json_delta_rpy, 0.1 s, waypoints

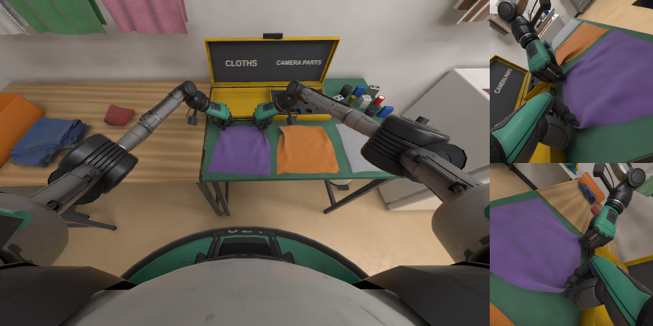R 582 -74 22, 12 -1 -99, 8 100 0, 0, tips 14 38 124, 20 50 125, 4 49 124, -13 49 122, -28 51 109. L 585 95 22, 12 2 -99, -11 99 0, 0, tips 10 -42 121, 20 -49 125, 4 -58 123, -13 -49 122, -28 -51 109. Base. Head 0 57. Camera 90 0 567, 50 0 -87, 0 -100 0

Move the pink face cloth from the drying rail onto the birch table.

{"right": {"position": {"x": 0.6, "y": -3.3, "z": -1.8}, "rotation": {"roll": -2.9, "pitch": 2.2, "yaw": -0.3}, "grip": 0.26, "thumb": {"thumb_x": 1.3, "thumb_y": -12.3, "thumb_z": -0.4}, "index": {"index_x": 0.5, "index_y": 18.9, "index_z": 0.1}, "middle": {"middle_x": -0.3, "middle_y": 17.5, "middle_z": 1.0}, "ring": {"ring_x": -0.5, "ring_y": 16.3, "ring_z": 0.0}, "little": {"little_x": -0.4, "little_y": 18.7, "little_z": 0.0}}, "left": {"position": {"x": -0.5, "y": 3.1, "z": -1.8}, "rotation": {"roll": 2.9, "pitch": 2.2, "yaw": 0.6}, "grip": 0.27, "thumb": {"thumb_x": 6.4, "thumb_y": 17.4, "thumb_z": 3.9}, "index": {"index_x": 0.7, "index_y": -19.3, "index_z": 0.2}, "middle": {"middle_x": 0.0, "middle_y": -8.5, "middle_z": 2.0}, "ring": {"ring_x": -0.1, "ring_y": -17.9, "ring_z": -0.3}, "little": {"little_x": 0.6, "little_y": -18.5, "little_z": -0.3}}, "base": {"forward": 0.0, "left": 0.4, "turn_left": 0.0}, "head": {"pan": 0.2, "tilt": 0.0}}
